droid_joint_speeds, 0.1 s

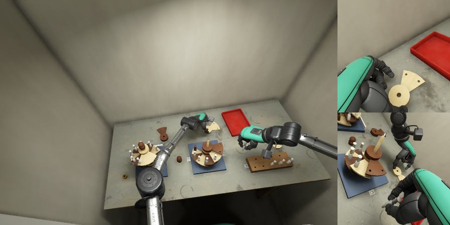R joints 87 66 -72 122 82 -65 20, 462 -152 1025, -4 2 -100, 80 59 -2, 0, tips 15 36 124, 18 56 126, 6 45 63, -10 42 56, -22 42 51. L joints 87 13 -93 52 91 -37 30, 671 -48 903, -11 -41 -91, -97 26 0, 42, tips 15 -8 124, 15 -86 125, 6 -44 74, -10 -40 66, -22 -39 59. Torso joints 260. Base. Camera 158 139 1741, 62 2 -79, -11 -99 -12

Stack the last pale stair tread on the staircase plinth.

[0.41, -0.75, -0.32, -0.09, -0.51, -0.34, 1.17, 1.00, 0.000, 0.000, 0.000, 0.000, 0.000, 0.000, 0.000, 0.000, 0.000, 0.000, 0.000, 0.000, 0.000, 0.000, 0.000, 0.01, 0.00, 0.00, 0.01, 0.00, 0.00, 0.01, 0.56, 0.000, 0.000, 0.000, 0.000, 0.000, 0.000, 0.000, 0.000, 0.000, 0.000, 0.000, 0.000, 0.000, 0.000, 0.000, -0.001, 0.000, 0.000, 0.00]
